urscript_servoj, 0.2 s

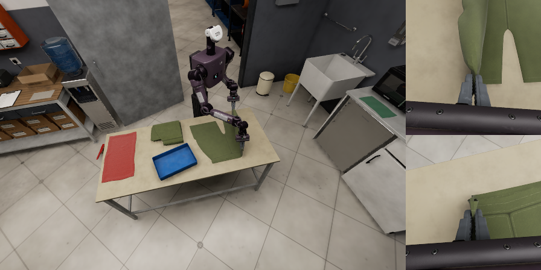R joints 28 9 -16 68 24 -77 33, 646 -290 89, 31 -29 -91, -70 -72 0, 6. L joints -21 9 -34 131 -3 -81 -7, 342 2 157, 34 -33 -88, -69 -73 1, 4. Torso joints 830. Base. Camera 969 -1090 1329, -43 44 -79, 75 66 -4
servoj([0.4814, 0.1600, -0.2877, 1.1822, 0.4178, -1.3428, 0.5745]) # right
rq_move(242) # right
servoj([-0.3723, 0.1626, -0.5864, 2.2922, -0.0467, -1.4069, -0.1266]) # left
rq_move(246) # left
set_torso([0.830])
set_base([0.000, 0.000, 0.0000])

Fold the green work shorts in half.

servoj([0.4831, 0.1593, -0.2879, 1.1783, 0.4176, -1.3409, 0.5752]) # right
rq_move(247) # right
servoj([-0.3713, 0.1615, -0.5860, 2.2913, -0.0471, -1.4080, -0.1275]) # left
rq_move(255) # left
set_base([-0.024, -0.039, 0.0345])
